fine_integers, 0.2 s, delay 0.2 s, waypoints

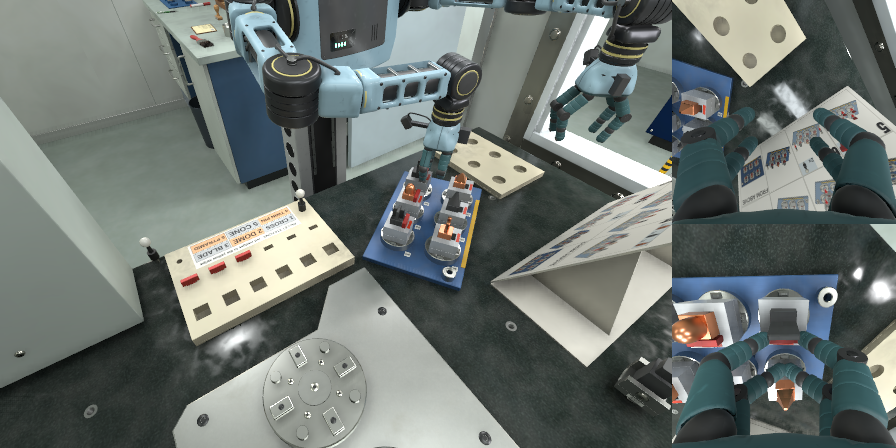R 432 0 83, -1 1 -100, -51 86 1, 25, tips 19 -21 130, 19 20 131, -19 6 126, -19 -5 126. L 601 202 199, 0 0 -100, 66 75 0, 60, tips 19 38 131, 19 -38 131, -19 -38 131, -19 38 131. Base. Camera 819 -531 548, -59 39 -71, 57 82 -2
43171,-10,8265,8283,-30266,-160,2537,1854,-2121,13032,1857,2037,13117,-1857,605,12605,-1857,-456,12600,60066,20164,19949,11040,29411,58,5985,1862,3794,13052,1857,-3812,13079,-1857,-3832,13090,-1857,3806,13076,0,0,0

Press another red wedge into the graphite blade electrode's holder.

43188,-41,8555,8446,-30297,-25,1156,1856,28,12187,1857,-1306,11461,-1857,-1016,11617,-1857,1162,11606,60030,20139,19983,10893,29402,136,6029,1862,3820,13053,1857,-3827,13078,-1857,-3827,13096,-1857,3828,13079,-7,11,2
